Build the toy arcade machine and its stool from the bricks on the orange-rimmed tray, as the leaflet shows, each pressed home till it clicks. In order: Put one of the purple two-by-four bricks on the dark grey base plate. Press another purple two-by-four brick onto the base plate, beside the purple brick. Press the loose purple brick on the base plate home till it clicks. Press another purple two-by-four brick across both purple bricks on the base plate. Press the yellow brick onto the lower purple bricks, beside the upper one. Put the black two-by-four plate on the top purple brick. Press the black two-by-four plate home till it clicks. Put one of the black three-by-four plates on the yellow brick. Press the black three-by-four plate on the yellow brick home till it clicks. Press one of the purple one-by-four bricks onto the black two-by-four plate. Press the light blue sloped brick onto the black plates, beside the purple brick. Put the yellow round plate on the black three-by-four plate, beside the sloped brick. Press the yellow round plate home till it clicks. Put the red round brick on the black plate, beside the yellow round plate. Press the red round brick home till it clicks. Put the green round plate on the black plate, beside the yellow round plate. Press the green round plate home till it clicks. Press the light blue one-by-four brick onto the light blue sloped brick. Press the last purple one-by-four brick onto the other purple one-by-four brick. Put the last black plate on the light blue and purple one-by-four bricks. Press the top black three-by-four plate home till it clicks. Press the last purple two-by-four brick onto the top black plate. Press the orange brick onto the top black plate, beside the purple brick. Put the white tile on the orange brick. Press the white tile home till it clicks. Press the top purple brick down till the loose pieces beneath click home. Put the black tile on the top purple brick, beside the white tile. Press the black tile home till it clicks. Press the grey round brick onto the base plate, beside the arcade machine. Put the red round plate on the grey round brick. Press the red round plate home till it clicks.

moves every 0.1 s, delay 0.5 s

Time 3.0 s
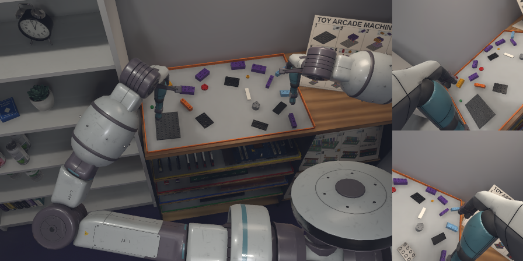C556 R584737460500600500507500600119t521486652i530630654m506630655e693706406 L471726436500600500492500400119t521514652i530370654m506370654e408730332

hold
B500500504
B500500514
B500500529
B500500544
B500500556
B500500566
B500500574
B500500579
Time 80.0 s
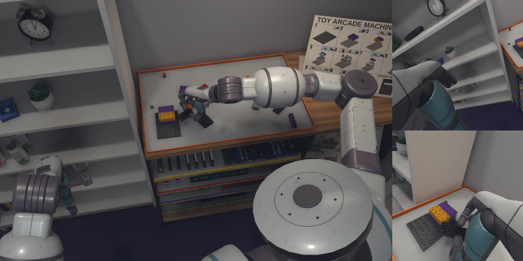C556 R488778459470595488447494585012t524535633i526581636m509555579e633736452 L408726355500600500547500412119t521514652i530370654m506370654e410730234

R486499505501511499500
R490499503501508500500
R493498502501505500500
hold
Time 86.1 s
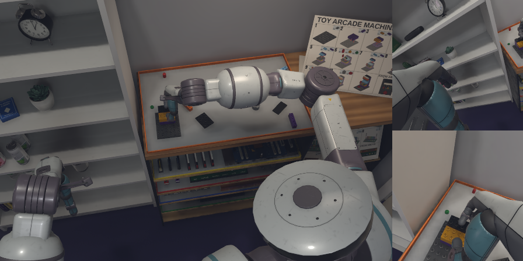C556 R470777458471595484480510597020t524530633i524587639m509554593e607735454 L408726355500600500547500412119t521514652i530370654m506370654e410730234

Ri500499498
Ri500499498
Ri500498498
R500495500t500495500i500503499e500494500
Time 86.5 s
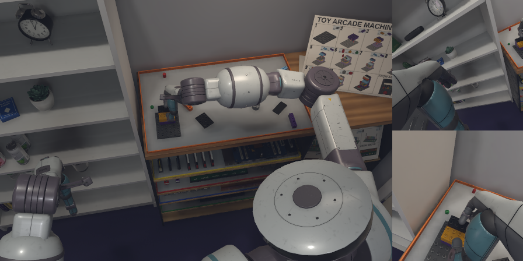C556 R470777458471594484480511597021t524530633i524589638m509554593e607735454 L408726355500600500547500412119t521514652i530370654m506370654e410730234

R500487500i500503500e501491500
R507481506501501499500t500496500e505489500
R519482515502503498500e513488500
R532488525503505496500i500499500e522488500
R540494531503506495500t500503499i500497499m500500499e528491500
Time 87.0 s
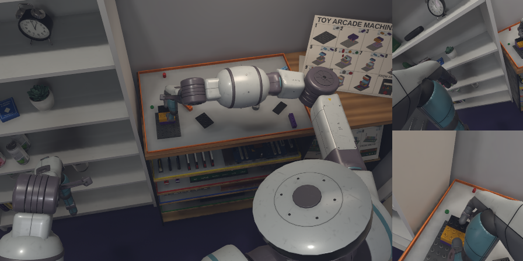C556 R470778459472594484480511597020t524530633i525588635m509554593e607735454 L407726355500600500547500412119t521514652i530370654m506370654e410730234

R544498535504507494500t500501500i500498500m500501500e530493499
R545501536504507494500t500501500i500499500m500501500e530497499
R544501536504507494500t500503500i500497500m500500499e529496498
R545504535503508494500t500500501i500499500m500499500e527499498
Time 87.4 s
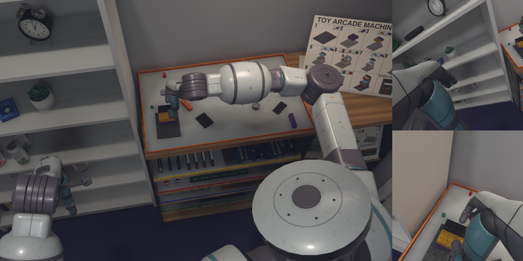C556 R475771462473595486483510598026t524526633i525591635m509554593e612730454 L407726355500600500547500412119t521514652i530370654m506370654e410730234

R544500536503508494500t500502500i500498500e525496497
R545503535503508493500t499500500i500501500m500500501e524498497
R544501536503507493500t500501500e523495496
R544502535503507493500e521497496
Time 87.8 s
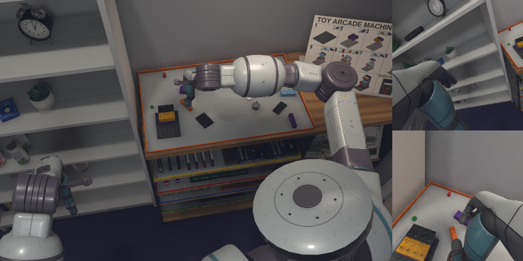C556 R493771476479598493493505600024t524527633i525589635m509555593e624729453 L407726355500600500547500412119t521514652i530370654m506370654e410730234

R543501535503508493500e519497496
R541503533503508494500e518497496
R535502529503507495500
R530501524502505495500
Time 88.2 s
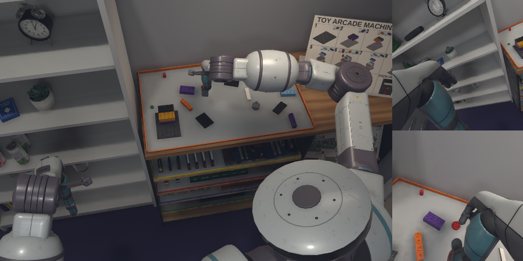C556 R512772490487599499504502600021t524529633i525587635m509554593e635728452 L407726355500600500547500412119t521514652i530370654m506370654e410730234

R523501518501504496500t500499500
R516501514501503497500
R510501508501502498500
hold
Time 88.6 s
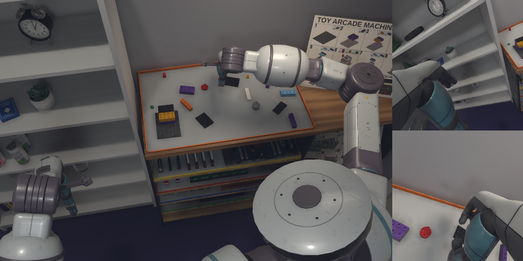C556 R529772504495600503514498599021t524529633i525588635m509554593e642726450 L407726355500600500547500412119t521514652i530370654m506370654e410730234

hold
hold
hold
hold
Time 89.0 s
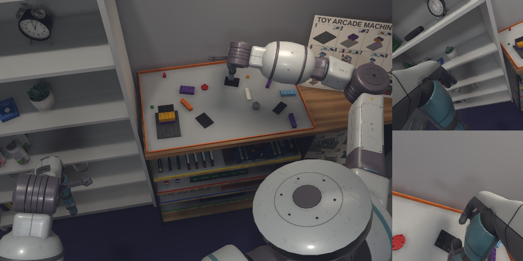C556 R538773511500600504519496598022t524529633i525588635m509554593e645727449 L408726355500600500547500412119t521514652i530370654m506370654e410730234

R498508500
R497516500
R496524501e498506501
R496526501
R497525500
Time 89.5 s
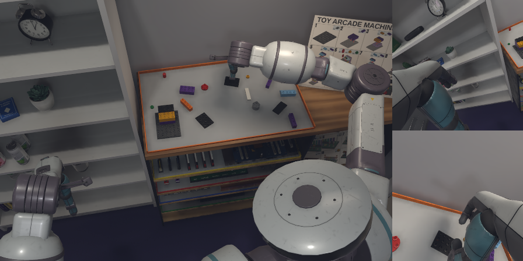C556 R539773511501600505520495598022t524529633i525588635m509554593e645727449 L407726355500600500547500412119t521514652i530370654m506370654e410730234

R499522500
R500518500
R500515500
R500511500
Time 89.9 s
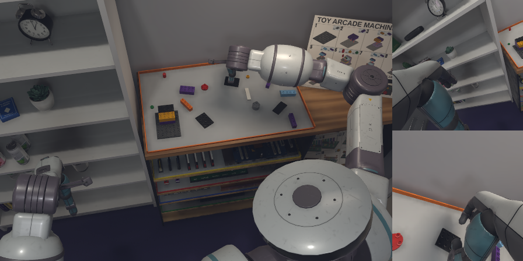C556 R537781512501600505520495598022t524528633i525588635m509554593e644729450 L407726355500600500547500412119t521514652i530370654m506370654e410730234

R500507500
hold
hold
hold
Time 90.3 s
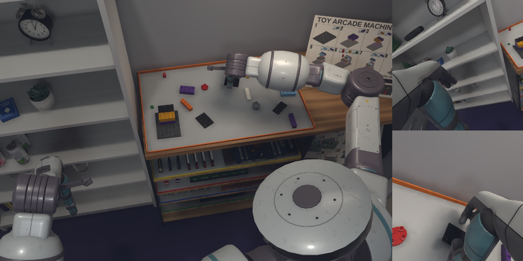C556 R537789511501600505520495598022t524528633i525588635m509554593e643733450 L408726355500600500547500412119t521514652i530370654m506370654e410730234

hold
hold
Rt500504500i500497500
Rt500505500i500495500
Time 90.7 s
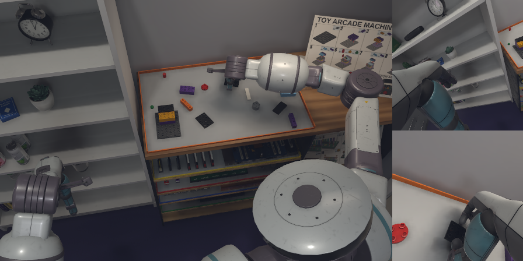C556 R537790511501600505520495598022t524528633i525588635m509554593e643734450 L407726355500600500547500412119t521514652i530370654m506370654e410730234

hold
Rt500501500i500498500
R500501500t500500499i500498499m500500499
Rt501502498i501496498m500500496
hold
R500501500t500503499m500500496
R500501500t500503500i500497500m500500496
Rt500503500i500497500m500500496
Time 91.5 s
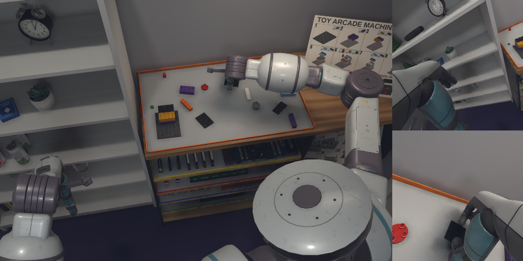C556 R537790511501600505520495598018t524531634i525585635m509554593e643734450 L407726355500600500547500412119t521514652i530370654m506370654e410730234

Rt500498501i500499502m500500505
Ri500497502
Ri500497501
Ri501496501
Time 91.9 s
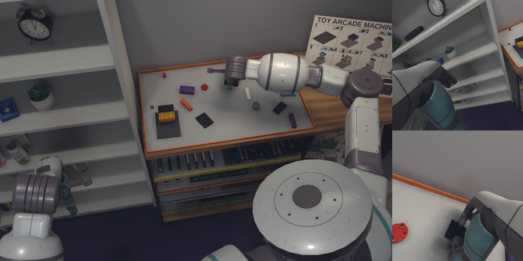C556 R537791511501600505520495598014t524533632i526581634m509555588e643734450 L407726355500600500547500412119t521514652i530370654m506370654e410730234

Ri501495500
Ri501495500
Ri500495500
R500500500i500499501
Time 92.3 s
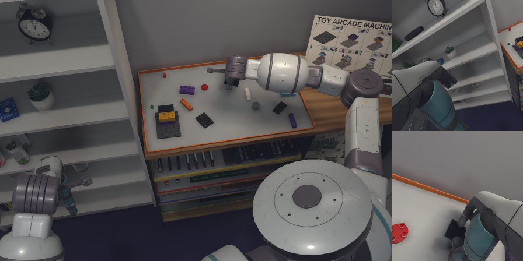C556 R537790511501600505520495598014t524532633i526578635m509554592e643734450 L407726355500600500547500412119t521514652i530370654m506370654e410730234

R500498500t500502499i500499499
Rt500504499i500498499m500500497
Rt500505499i500497498m500499496
Rt500504499i501497499
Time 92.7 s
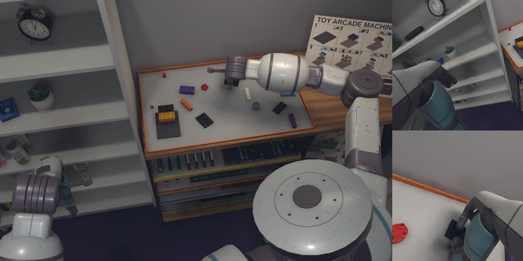C556 R537790512501600505520495598012t525531633i527573635m509555593e643734450 L407726355500600500547500412119t521514652i530370654m506370654e410730234

Rt500500501i500500501m500500503
Rt499502501i500498502
Rt499505501i500497501
Ri500495500
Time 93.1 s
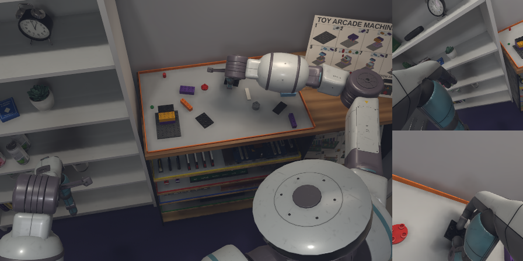C556 R537790511501600505520495598007t525535633i527571634m509554590e643734450 L407726355500600500547500412119t521514652i530370654m506370654e410730234

R499499499t500506500
Rt500506500i500498500
hold
Rt500505500
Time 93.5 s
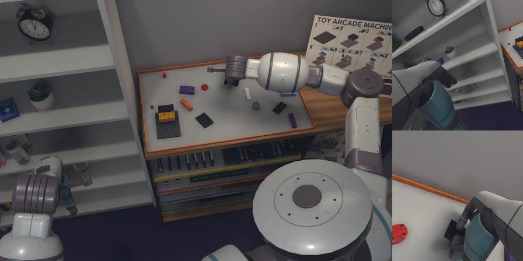C556 R537790512501600505520495598003t524538633i527568636m509554593e643734450 L407726355500600500547500412119t521514652i530370654m506370654e410730234

Rt500505500
Rt500505500
Rt500498500i499506500
Rt500494500i499509500
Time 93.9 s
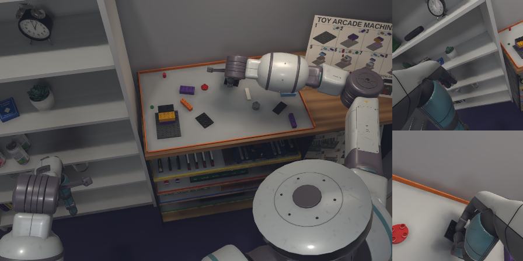C556 R537790511501600505520495598000t524545634i528565635m509554593e643734450 L407726355500600500547500412119t521514652i530370654m506370654e410730234

Rt501490501i499511500
Rt501489501i499511500
Rt500488500i498511500
Rt500489499i499510499
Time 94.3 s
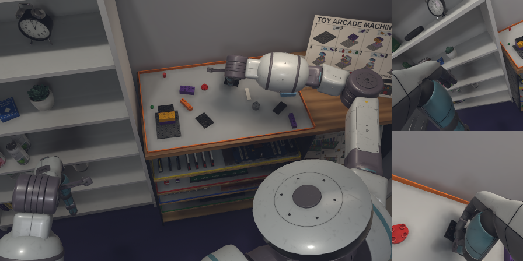C556 R537790511501600505520495598000t524549634i527567636m509554593e643734450 L407726355500600500547500412119t521514652i530370654m506370654e410730234

hold
Rt500496499
hold
hold
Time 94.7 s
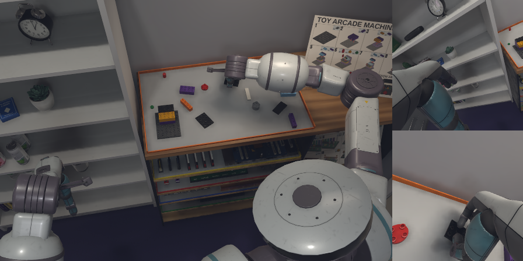C556 R537790511501600505520495598011t525536635i526581636m509554593e643734450 L407726355500600500547500412119t521514652i530370654m506370654e410730234

R500497500
R500490500
R500482500
R500474500
R500471501e500485499
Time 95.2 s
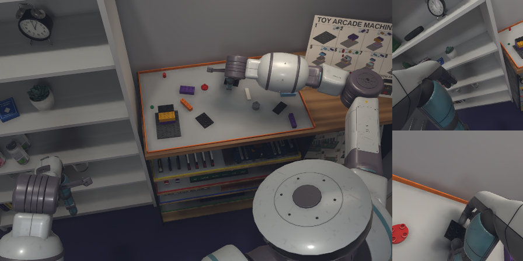C556 R537790511501600505520495598021t524529633i525587635m509554593e643734450 L407726355500600500547500412119t521514652i530370654m506370654e410730234

R501472501
R501477500
R500484500
R500490501
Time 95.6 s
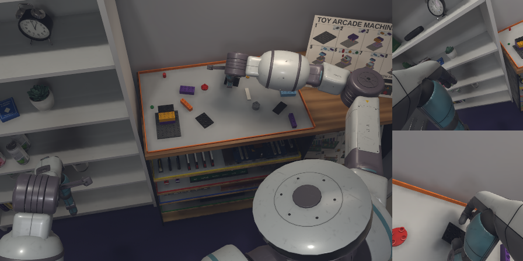C556 R537783511501600505520495598021t524529633i525587635m509554593e643732450 L407726355500600500547500412119t521514652i530370654m506370654e410730234

hold
hold
hold
R500508500500501500500
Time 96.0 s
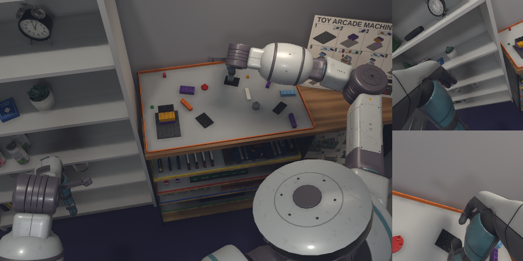C556 R537774511501600505520495598021t524529633i525587635m509554593e643728450 L407726355500600500547500412119t521514652i530370654m506370654e410730234

R499516500500502500500
R499524500500503500500
R500526501500503500500e499510501
R500525501e498507501
R500523500
